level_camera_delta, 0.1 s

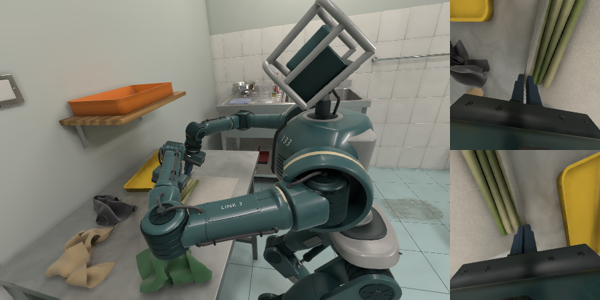R -212 460 781, -34 94 9, -90 -35 26, 2. L -259 460 613, -34 94 10, 90 35 -25, 7. Base. Camera 1330, -4 42 91, 99 10 0

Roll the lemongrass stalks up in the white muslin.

R503499499501500503501 L504499499500500503498 B500500500
